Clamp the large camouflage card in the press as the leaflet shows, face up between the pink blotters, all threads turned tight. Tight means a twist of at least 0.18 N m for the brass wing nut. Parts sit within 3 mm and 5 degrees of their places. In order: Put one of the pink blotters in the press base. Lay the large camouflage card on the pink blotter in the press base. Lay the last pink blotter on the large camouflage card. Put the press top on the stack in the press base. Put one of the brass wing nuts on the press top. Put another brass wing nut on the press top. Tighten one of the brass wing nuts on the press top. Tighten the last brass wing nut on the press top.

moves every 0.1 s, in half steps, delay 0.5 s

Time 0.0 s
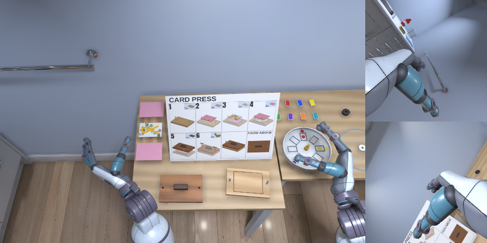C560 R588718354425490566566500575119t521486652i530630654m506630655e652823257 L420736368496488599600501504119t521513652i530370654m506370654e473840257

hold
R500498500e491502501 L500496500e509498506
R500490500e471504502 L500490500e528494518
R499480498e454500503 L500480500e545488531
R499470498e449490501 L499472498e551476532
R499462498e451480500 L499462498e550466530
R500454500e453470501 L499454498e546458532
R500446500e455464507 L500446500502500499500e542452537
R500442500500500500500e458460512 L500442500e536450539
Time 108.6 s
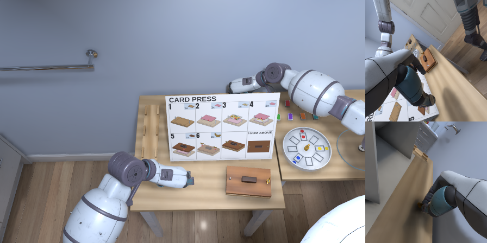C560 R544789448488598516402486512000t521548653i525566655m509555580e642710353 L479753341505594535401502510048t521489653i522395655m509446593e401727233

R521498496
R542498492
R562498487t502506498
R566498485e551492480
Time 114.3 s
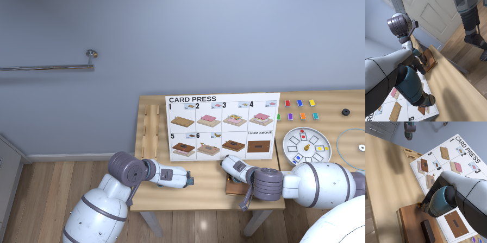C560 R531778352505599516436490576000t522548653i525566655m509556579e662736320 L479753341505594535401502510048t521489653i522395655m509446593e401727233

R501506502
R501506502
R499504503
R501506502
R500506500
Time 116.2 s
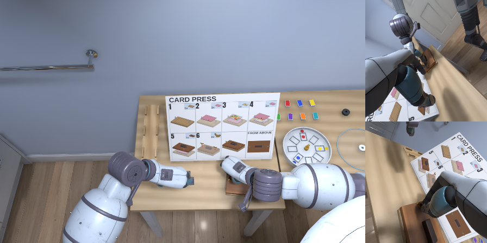C560 R531780352505598517435490576000t522546653i525567655m509556579e662737319 L479753341505594535401502510048t521489653i522395655m509446593e401727233

Rt499489500i498511500m500498505
Rt500490500i499510500m500499504
Rt500495500i499506500
Rm500500503
Rm500501502
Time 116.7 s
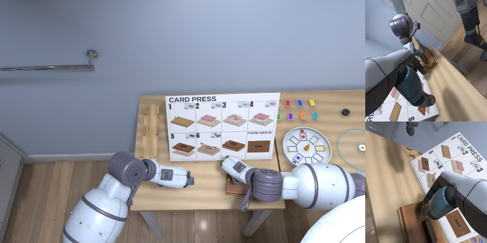C560 R532780352505598517436490576008t522538653i524577655m509554585e662737319 L479753341505594535401502510048t521489653i522395655m509446593e401727233

Rm500501502
hold
Rm500501502
hold
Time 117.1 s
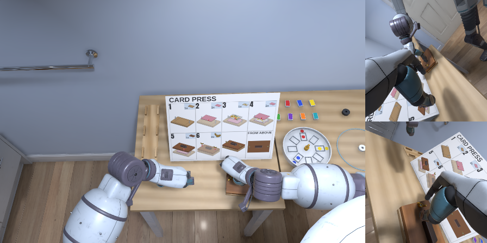C560 R532780352505598517435490576022t521528653i522588655m509553591e662737319 L479753341505594535401502510048t521489653i522395655m509446593e401727233

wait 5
Lt506497501i500496500m500500501
Lt538477499i502476496m499501518
Lt564448484i507451484m497464555
Lt560423461i513441472m497399552
Lt522414445i511457473m499376514
Lt486431452i509479482m501410481
Lt484464473i504491490
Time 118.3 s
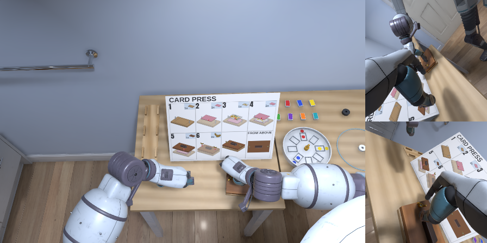C560 R531780352505598517435490576023t521528653i522588655m509554593e662737319 L479753341505594535401502510047t526487654i522392655m509446594e401727233

Lt492491494i501500500m500493494
Lt499510509i493526522m499524514
Lt492527517i488568537m499582519
Lt477542515i490599527m501617479
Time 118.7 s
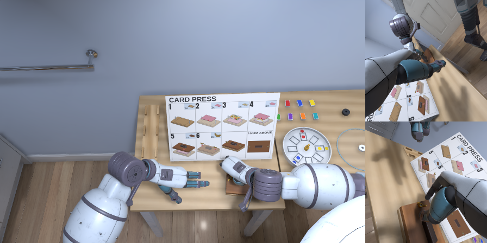C560 R531780352505598517435490576023t521528653i522588655m509554593e662737319 L479753341505594535401502510044t594397608i534329626m506335646e401727233

Lt462550502i496581510m503592448
Lt462544492i501544498m502541449
Lt475528491i501515497
Lt489510495i500503499m501503491
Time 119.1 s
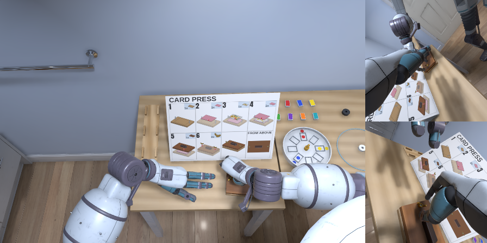C560 R531780352505598517435490576023t521528653i522588655m509554593e662737319 L479753341505594535401502510023t579381599i532341637m506335644e401727233

Lt496502496i501505499m500501494
R504486500 L514500500498494497500t498500498i501505499m500500496
R509460499499498503500e515478512 L539502502494482490500t498501498
R533448500500492507500 L565508502490472480500t499500498
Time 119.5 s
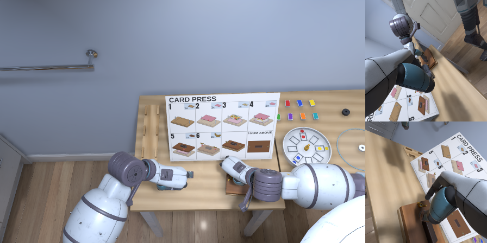C560 R531780352505598517435490576023t521528653i522588655m509554593e662737319 L479753341505594535401502510000t539439607i524431656m508445600e401727233

R568462500498486515500e604436463 L582514503487464475500
R597484496497482521500e639432413 L592522499486460474500
R610494495496478524500e645426385 L598522498486456474500
R613498495497478525500e637402388 L598522498485456472500
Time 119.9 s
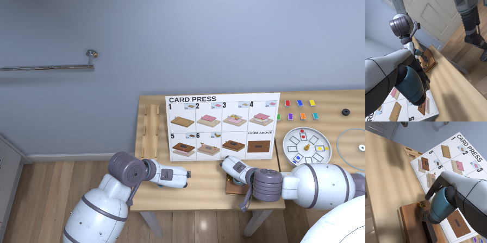C560 R532779352505598517435490576023t521528653i522588655m509554593e663735320 L481753341506594534400504507000t531445601i526438654m508446593e402729233

R612502498497478525500e625370414 L596524499485456472500
R606504499497478525500 L594524500485456472500e606582462
R597510500498480523500 L594526500485454472500e622582454
R578518500497484518500 L597526500485454472500e637578447
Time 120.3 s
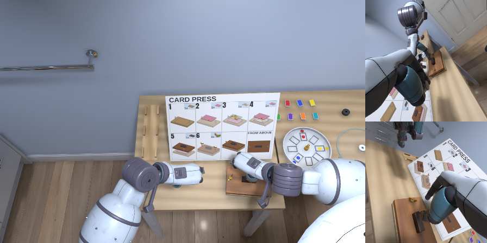C560 R545772352493598516430484569023t521528653i522588655m509554593e686722307 L498757341514595527404520481000t530446600i526440654m508446593e413741231

R549528500497490511500 L597524500485456472500e650570441
R522532498 L593528498486458474500e660560435
R506522498 L586532498487460475500e659548430
R501508502500500500500 L569534497490466480500
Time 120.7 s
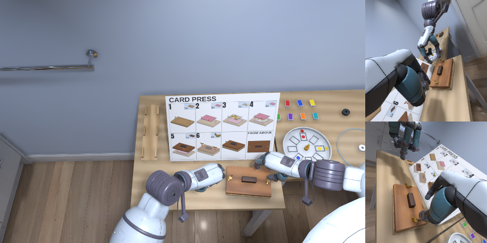C560 R566772351475596512423473558023t521528653i522588655m509554593e707696294 L517762341525594522420533450000t530446600i526440654m508446593e433757224

R500500500 L541540498494478490500
L518534498498490497500
L504522500
hold
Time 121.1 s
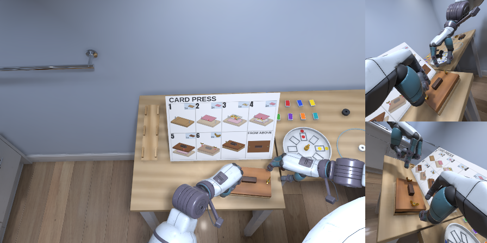C560 R574777351468594509422468554023t521528653i522588655m509554593e710690292 L537767341537591521446539426000t530446600i526440654m508446593e463769213

hold
L500500500
Ri500501500
Rt515507500i500509500m499500505
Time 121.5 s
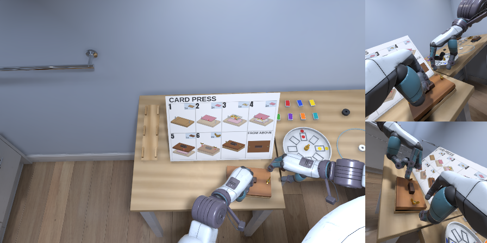C560 R574777351468594509422468554023t521528653i522588655m509554593e710690292 L545774340540589522459539418000t530446600i526440654m508446593e475771206

Rt547527493i501535497m498512535
Rt562552475i504567482m495562561
Rt548570455i511568473m497616537
Rt505574446i511548471m500613498
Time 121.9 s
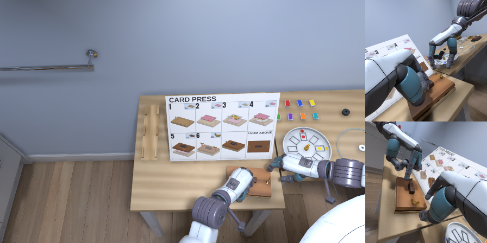C560 R574777351468594509422468554023t521528653i522588655m509554593e710690292 L545774340540589522459539418000t530446600i526440654m508446593e475771206

Rt486550461i511522481m502566475
Rt485524481i506508492
Rt493504499i499493507m500497502
Rt497485511i490456530m499455521
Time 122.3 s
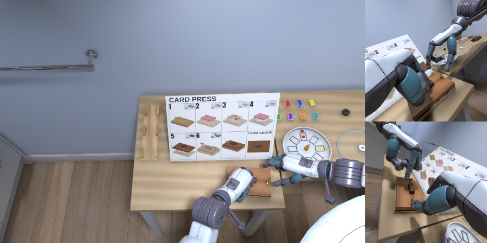C560 R574777351468594509422468554031t580565639i524642646m505590650e710691292 L545774340540589522459539418000t530446600i526440654m508446593e475771206

Rt489467517i489417535m500396506
Rt476452511i494405519m502388462
Rt462446496i499429501m503428440
Rt470461494i500465495
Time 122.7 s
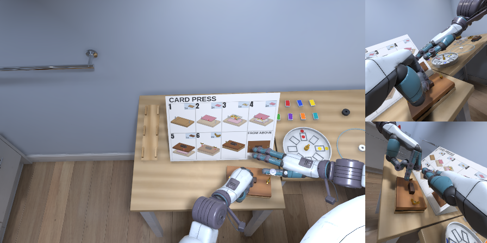C560 R574777351468594509422468554032t576626592i537675622m506682633e710690292 L545774340540589522459539418000t530446600i526440654m508446593e475771206

Rt484480495i501485496
Rt493495495i501495499m500499495
Rt497498497i501495499 L500504500
Rt498499498i500497499 L500522504
